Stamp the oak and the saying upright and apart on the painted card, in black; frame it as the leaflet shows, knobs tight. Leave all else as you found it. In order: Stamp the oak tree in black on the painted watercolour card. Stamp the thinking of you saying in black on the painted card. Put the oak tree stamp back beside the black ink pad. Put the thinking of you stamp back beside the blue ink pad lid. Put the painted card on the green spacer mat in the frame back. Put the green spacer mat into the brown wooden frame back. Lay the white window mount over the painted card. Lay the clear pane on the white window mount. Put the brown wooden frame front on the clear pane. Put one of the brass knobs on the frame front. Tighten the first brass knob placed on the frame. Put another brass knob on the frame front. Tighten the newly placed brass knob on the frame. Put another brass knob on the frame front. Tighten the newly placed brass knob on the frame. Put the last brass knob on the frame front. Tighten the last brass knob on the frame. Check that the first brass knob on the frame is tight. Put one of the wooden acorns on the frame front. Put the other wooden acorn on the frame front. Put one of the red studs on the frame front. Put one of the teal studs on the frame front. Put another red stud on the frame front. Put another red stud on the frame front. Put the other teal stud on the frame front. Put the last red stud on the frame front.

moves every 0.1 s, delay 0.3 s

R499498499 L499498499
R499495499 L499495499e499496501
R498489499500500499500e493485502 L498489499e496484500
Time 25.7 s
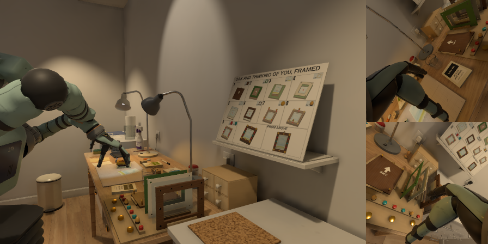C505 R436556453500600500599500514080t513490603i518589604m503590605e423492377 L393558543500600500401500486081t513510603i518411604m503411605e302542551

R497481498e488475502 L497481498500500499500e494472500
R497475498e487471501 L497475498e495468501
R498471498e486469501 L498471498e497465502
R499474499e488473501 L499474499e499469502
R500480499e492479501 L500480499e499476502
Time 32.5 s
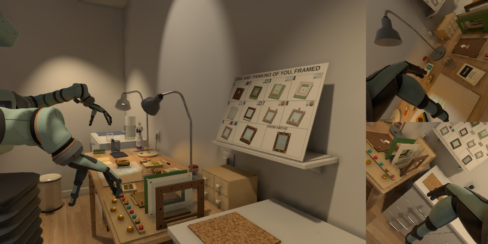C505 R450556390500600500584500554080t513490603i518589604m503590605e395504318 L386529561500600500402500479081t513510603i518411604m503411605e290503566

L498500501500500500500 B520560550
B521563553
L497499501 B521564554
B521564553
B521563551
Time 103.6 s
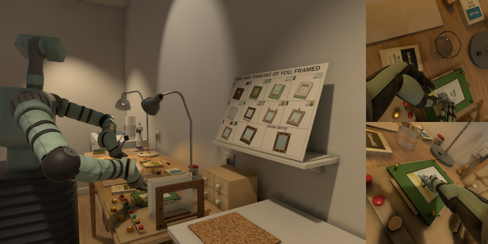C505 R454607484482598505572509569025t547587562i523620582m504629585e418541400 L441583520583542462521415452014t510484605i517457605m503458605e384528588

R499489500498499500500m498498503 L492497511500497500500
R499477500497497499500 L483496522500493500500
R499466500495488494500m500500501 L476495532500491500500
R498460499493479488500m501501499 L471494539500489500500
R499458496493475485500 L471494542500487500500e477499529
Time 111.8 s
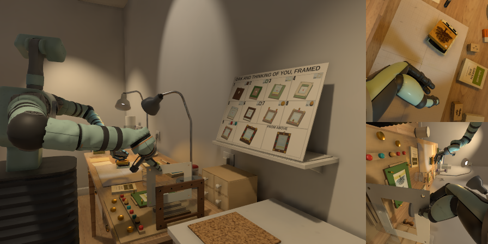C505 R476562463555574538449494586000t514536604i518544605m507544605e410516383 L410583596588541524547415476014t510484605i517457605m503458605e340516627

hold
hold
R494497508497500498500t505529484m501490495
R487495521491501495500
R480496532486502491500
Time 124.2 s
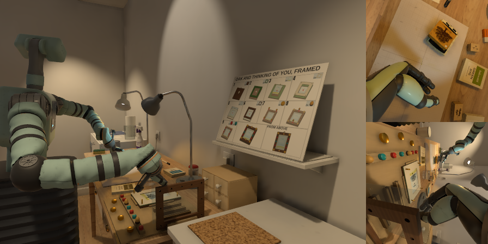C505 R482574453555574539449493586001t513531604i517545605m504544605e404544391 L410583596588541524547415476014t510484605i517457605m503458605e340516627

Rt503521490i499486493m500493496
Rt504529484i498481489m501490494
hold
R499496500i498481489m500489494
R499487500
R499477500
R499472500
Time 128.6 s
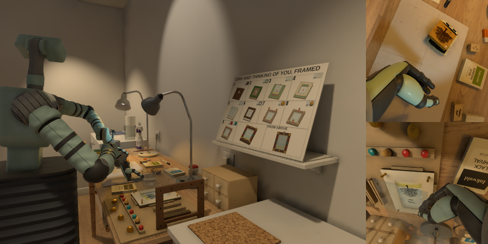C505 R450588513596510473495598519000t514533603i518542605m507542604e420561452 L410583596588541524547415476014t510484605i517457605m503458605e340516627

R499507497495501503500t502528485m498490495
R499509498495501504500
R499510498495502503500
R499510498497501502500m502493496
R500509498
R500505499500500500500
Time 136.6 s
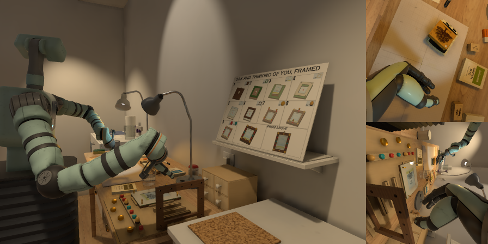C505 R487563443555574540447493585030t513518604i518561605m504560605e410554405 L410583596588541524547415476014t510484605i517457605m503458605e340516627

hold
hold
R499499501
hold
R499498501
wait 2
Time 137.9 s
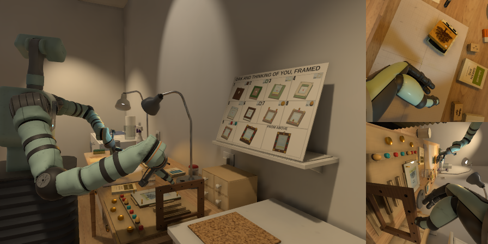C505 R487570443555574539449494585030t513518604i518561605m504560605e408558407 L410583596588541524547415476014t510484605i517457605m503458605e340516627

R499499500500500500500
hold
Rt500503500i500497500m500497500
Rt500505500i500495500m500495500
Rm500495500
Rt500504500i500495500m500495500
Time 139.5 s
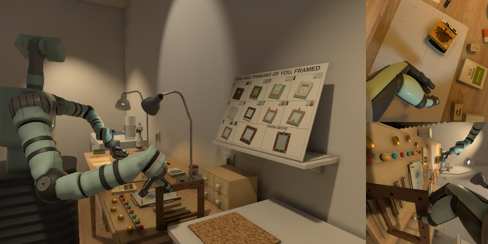C505 R487574443555574539449494585007t513527605i518547606m504547606e407559408 L410583596588541524547415476014t510484605i517457605m503458605e340516627

Rt504531485i498481490m500490495
Rm501490494
Rm502489494
hold
hold
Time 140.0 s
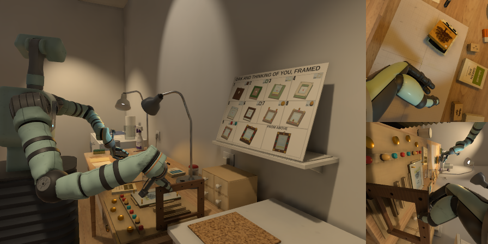C505 R487574443555574539449494585004t513529604i519546605m502546605e407559409 L410583596588541524547415476014t510484605i517457605m503458605e340516627

R499487500
R499476500
R498471500e506491494
R498472500
R499482500
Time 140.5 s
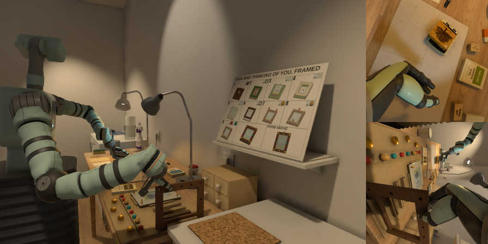C505 R487571443555574539449494586004t514529604i518546605m506546605e408557407 L410583596588541524547415476014t510484605i517457605m503458605e340516627

hold
hold
hold
R491495513497501497500
R483494527492501493500
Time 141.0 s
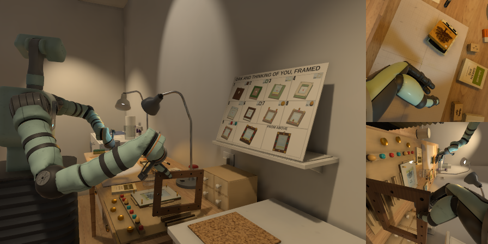C505 R487562443555574539449494586004t514529604i518546605m506546605e409554405 L410583596588541524547415476014t510484605i517457605m503458605e340516627

R477497538488501490500e488517512
R474501545485501489500e488520517
R473504548484501488500e490519520
R472507549483501487500e493517522
R472510548481501487500e495515525
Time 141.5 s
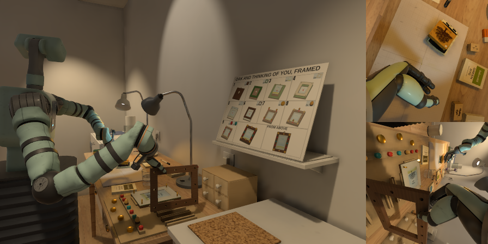C505 R478562458566572524451516586004t514529604i518546605m506546605e404561409 L410583596588541524547415476014t510484605i517457605m503458605e340516627

R473512546481501487500e498513528
R475513544481500487500e499512531
R476514542480500487500e500511533
R477515539480500487500e500508534
R479517537480500488500
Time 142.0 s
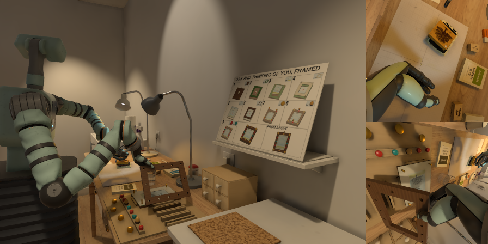C505 R465568482581559501461553575004t514529604i518546605m506546605e402568420 L410583596588541524547415476014t510484605i517457605m503458605e340516627

R480519534480500488500
R481520531480500488500
R484521527480500488500
R486523524480500489500
R488523518481500490500
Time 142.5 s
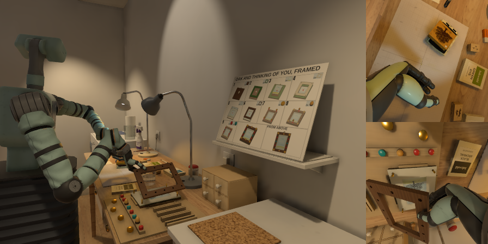C505 R453578504593531480480588544004t514529604i518545605m506546605e401573442 L410583596588541524547415476014t510484605i517457605m503458605e340516627

R492521512483499491500t504530485i498482491m498489494
R496512506490499495500
hold
R499499498m499491496
R499499498
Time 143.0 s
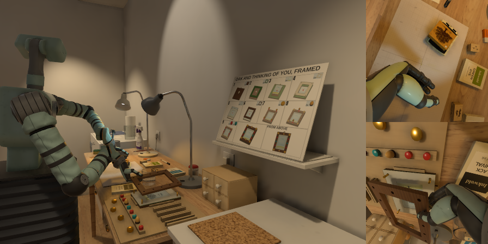C505 R449589513596506474497599513004t514529604i517546605m505545604e400573454 L410583597588541524547415476014t510484605i517457605m503458605e340516627

hold
Ri499481490m501493496
hold
hold
R500499498
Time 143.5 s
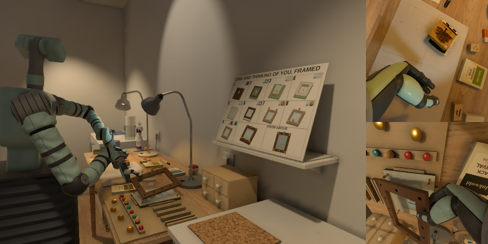C505 R448589513596507474497599513003t515529604i517546605m503544604e400573453 L410583597588541524547415476014t510484605i517457605m503458605e340516627

hold
R500499498
hold
hold
R500502499497502500500t502530484i498482491
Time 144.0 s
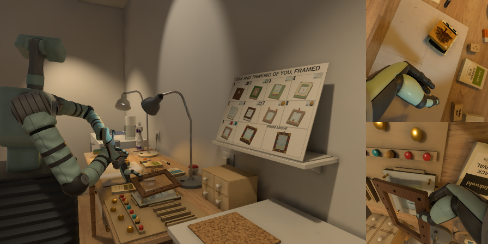C505 R449589513596507474497599513003t515529604i518546605m504545604e400573453 L410583597588541524547415476014t510484605i517457605m503458605e340516627

R500505499495504500500
R500506500495504500500
R500506499495504500500
R500506499495503500500
R500507499496503500500
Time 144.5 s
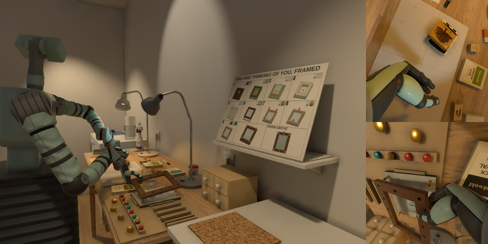C505 R449592513595505470497600507003t515529604i518546605m504545604e399574456 L410583597588541524547415476014t510484605i517457605m503458605e340516627

R500508499498502500500
R500508499
R500505499t501530485
hold
hold
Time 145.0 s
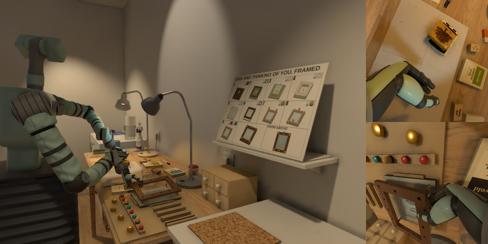C505 R449597513594504465497600501003t514529604i517546605m504545604e398573459 L410583597588541524547415476014t510484605i517457605m503458605e340516627

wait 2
R499499498500501500500
R498499499
R499498500
R499498500
R499499500
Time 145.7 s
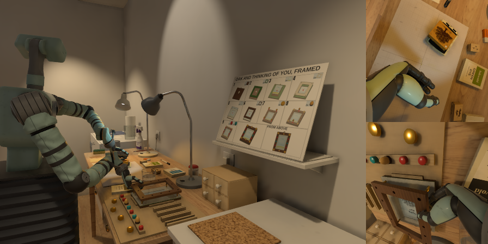C505 R449597512593504464496600501004t513529604i517546605m504546604e398573460 L410583597588541524547415476014t510484605i517457605m503458605e340516627

R499500500500501500500
R500500500
hold
R500500499
hold
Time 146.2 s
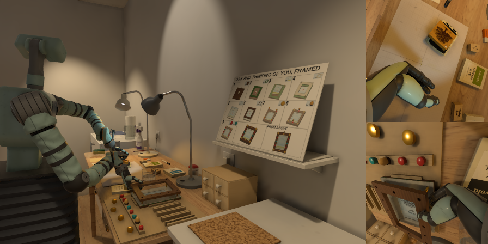C505 R449598513593504463496600501004t513529604i517546605m504546604e398573461 L410583597588541524547415476014t510484605i517457605m503458605e340516627

hold
hold
Rt500516494i500490496m500496498
Rt500501500i500499500m500499500
Rt500499500i500501500m500501500
Rt500499500i499502500m500502500
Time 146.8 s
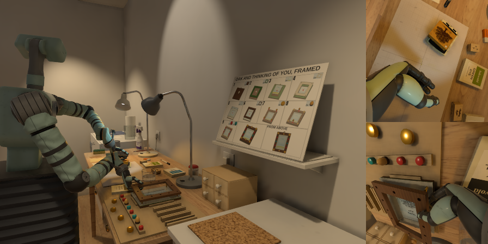C505 R449598513593504463496600501004t513529604i518546605m504546604e398573461 L410583597588541524547415476014t510484605i517457605m503458605e340516627

Rt500499499i499502500m500503500
Rt500498499i500503500m500503500
Rt500493499i500510499m500511500
Rt499493500i500511499m500513500
Rt499495501i500508500m499515501
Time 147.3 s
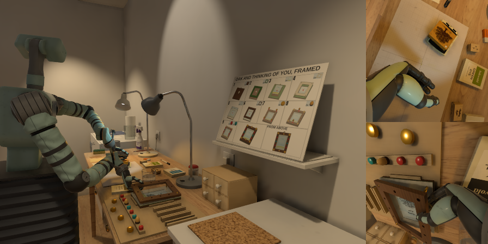C505 R449598513593504464496600501009t513526604i517549606m504547604e398573461 L410583597588541524547415476014t510484605i517457605m503458605e340516627

Ri500506501m499515502
Ri500505501m499514502
Ri501505501m499514503
R501501497501500505500m500514503
R502499496505499513500m500515503
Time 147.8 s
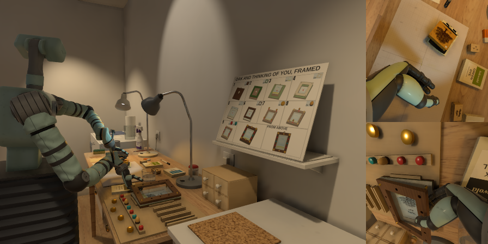C505 R449597513593504464496600502023t513519605i517557605m503554603e398573461 L409583597588541524547415476014t510484605i517457605m503458605e340516627

R503498495507499519500i500503500m500515503
R504498495507499521500i499500500m500514503e501499499
R504499495507499521500i500498500
R504499495507499520500i500497500m501508502
R504501496507500520500m501506502e502498506
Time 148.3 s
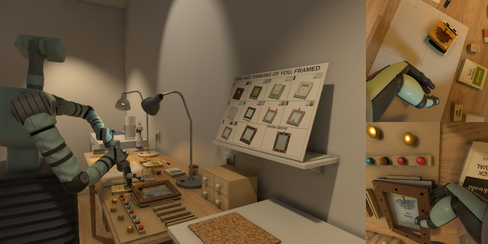C505 R450597513590527466475596510029t512519605i518561606m503562605e397573460 L410583597588541524547415476014t510484605i517457605m503458605e340516627

R504503497507500521500i500498499m502505501e510495504
R504503499507500521500m501504501e517492502
R503501503507500520500i500498500m501505501e521490501
R501500507506500516500i500499500m500505501e520490502
R499500509504500511500m500505501e515491504
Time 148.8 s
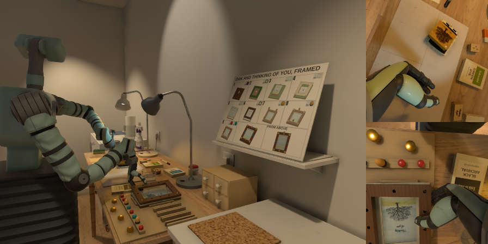C505 R451599512572564474440576523028t512519605i518558605m503561606e401571462 L410583597588541524547415476014t510484605i517457605m503458605e340516627

R498499510502500507500m500502501e511492505
R497497511502500504500m500495499e510493506
R497498508m499494499e507495504
R498498503i500501501m499494499
Ri500501500
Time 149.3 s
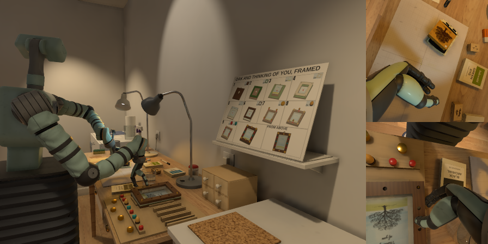C505 R451600518555581480424559528029t512519605i518558605m504565607e408567464 L410583597588541524547415476014t510484605i517457605m503458605e340516627

hold
hold
R493492492501504504500t500496500i500505500m500505500e503500493
R486487484503509507500t500490500i500511501m500511500e507501481
R480490475506516512500t500489500i500511501m500511500e511500465
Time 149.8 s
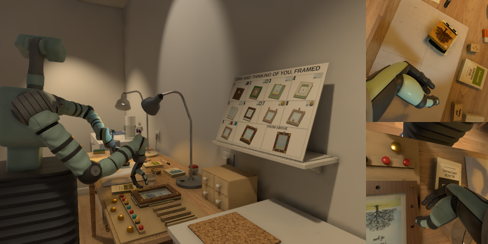C505 R450600520554582480424558528026t512519605i518558605m503558606e409567465 L410583597588541524547415476014t510484605i517457605m503458605e340516627

R475495469509522516500i500508500e510500451
R473497466511524517500
R472498465513524517500
R472498466514524516500
R472499467514523514500e454516464
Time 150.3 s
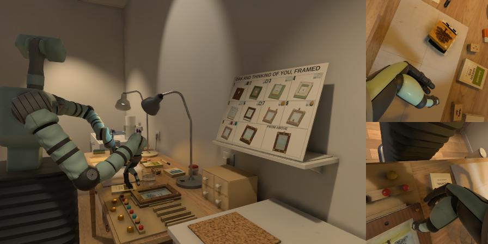C505 R438596506527594479427534559048t512509605i518570606m503570606e410568444 L410583596588541524547415476014t510484605i517457605m503458605e340516627

R476501472513519511500e452514474
R482503479510514507500e459509482
R490502488505508504500e477504491
hold
hold
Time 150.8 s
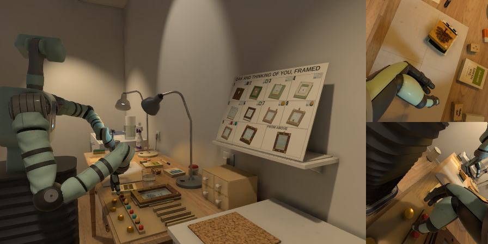C505 R423597491501600499451501587049t512508605i518571605m503570606e387576426 L410583596588541524547415476014t510484605i517457605m503458605e340516627

hold
hold
hold
hold
R500506500t500503500i500497500m500497500
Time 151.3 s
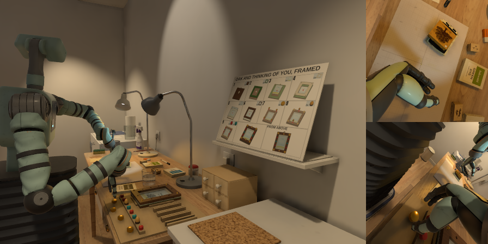C505 R423597491499600500453500588049t512508605i518571605m503570606e386576425 L410583596588541524547415476014t510484605i517457605m503458605e340516627

R501513501500500499500t500505500i500495500m500494500
R501514501
R500514499t500505500i500495500m500494500
R499511499t500504500i500495500m500494500e492503507
R499507499t500504500i500495500m500494500e494503507
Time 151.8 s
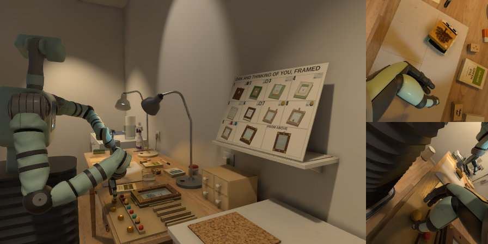C505 R423602491500600500453500588041t512512605i518567605m503565606e383577427 L410583596588541524547415476014t510484605i517457605m503458605e340516627

Rt500505500i500494500m500494500
R500500500t500505500i500494500m500494500
Rt500505500i500494500m500494500
R499499499t500505500i500494500m500494500
R499498499t500506500i500494500m500494500
